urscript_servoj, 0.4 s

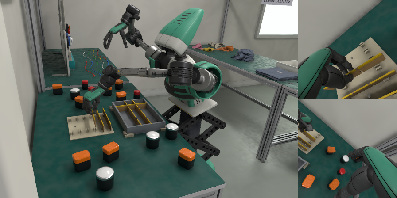R joints 154 61 -83 116 102 -102 56, 424 -197 336, 0 0 -100, 100 0 0, 96, tips 15 -12 123, 21 106 124, 4 106 125, -13 107 122, -28 104 102. L joints 132 29 -113 93 77 -59 65, 640 56 78, 0 1 -100, -100 9 0, 0, tips 15 -39 124, 25 -52 125, 6 -53 125, -10 -40 60, -21 -40 55. Torso joints 123. Camera 864 1050 590, -43 -81 -40, -89 45 5
servoj([2.6918, 1.0597, -1.4411, 2.0163, 1.7770, -1.7887, 0.9854]) # right
rq_move(0) # right
set_thumb([0.015, -0.012, 0.123]) # right
set_index([0.021, 0.106, 0.124]) # right
set_middle([0.004, 0.106, 0.125]) # right
set_ring([-0.013, 0.107, 0.122]) # right
set_little([-0.028, 0.104, 0.102]) # right
servoj([2.3036, 0.5048, -1.9786, 1.6315, 1.3503, -1.0376, 1.1364]) # left
rq_move(255) # left
set_thumb([0.015, -0.039, 0.124]) # left
set_index([0.025, -0.052, 0.125]) # left
set_middle([0.006, -0.053, 0.125]) # left
set_ring([-0.010, -0.040, 0.060]) # left
set_little([-0.021, -0.040, 0.055]) # left
set_torso([0.123])

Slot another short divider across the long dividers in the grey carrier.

servoj([2.6929, 1.0580, -1.4408, 2.0156, 1.7773, -1.7895, 0.9860]) # right
servoj([2.3484, 0.5945, -1.8949, 1.7144, 1.4422, -1.0511, 0.9330]) # left
set_thumb([0.016, -0.049, 0.121]) # left
set_index([0.023, -0.046, 0.123]) # left
set_middle([0.006, -0.048, 0.123]) # left
set_ring([-0.010, -0.041, 0.057]) # left
set_little([-0.021, -0.041, 0.052]) # left
